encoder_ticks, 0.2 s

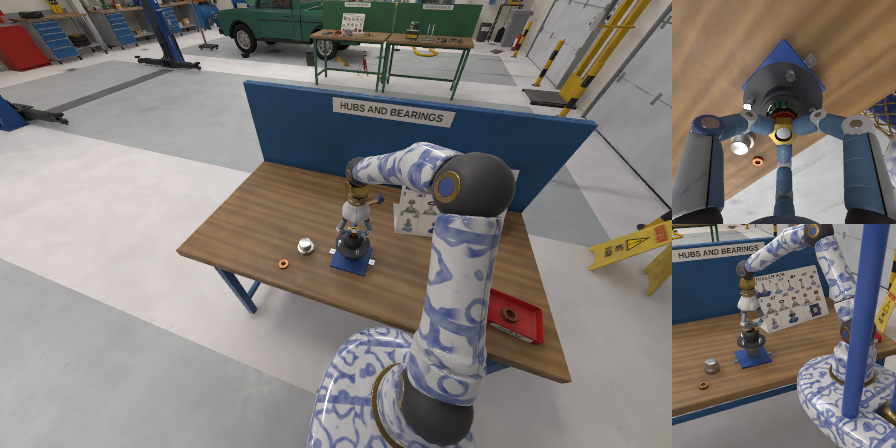R joints 9 33 32 97 -20 56 -149, 521 124 159, 0 0 -100, -100 -1 0, 22, tips 0 -19 131, 16 9 131, -16 10 132. Torso joints 578. Base. Camera 18 156 760, 67 4 -75, 6 -100 0
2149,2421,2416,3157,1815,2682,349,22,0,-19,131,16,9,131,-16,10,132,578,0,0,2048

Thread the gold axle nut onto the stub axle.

2142,2419,2403,3157,1823,2680,395,7,0,-3,120,-6,-3,112,6,-4,112,578,0,0,2048
